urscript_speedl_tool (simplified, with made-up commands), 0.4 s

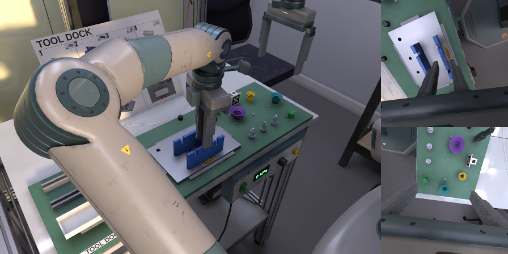R 278 435 825, 0 100 0, -61 0 79, 128. L 43 519 565, 0 100 0, 42 0 -91, 28. Base. Camera 1485, 1 65 76, 100 -2 0

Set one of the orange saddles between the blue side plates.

right: speedl(in_tool([0.000, 0.000, 0.000, 0.00, 0.00, 0.00]), a=5)
right: rq_move(0)
left: speedl(in_tool([-0.093, 0.022, -0.004, 0.00, 0.00, 0.72]), a=5)
left: rq_move(199)
set_base([0.000, 0.000, 0.000])
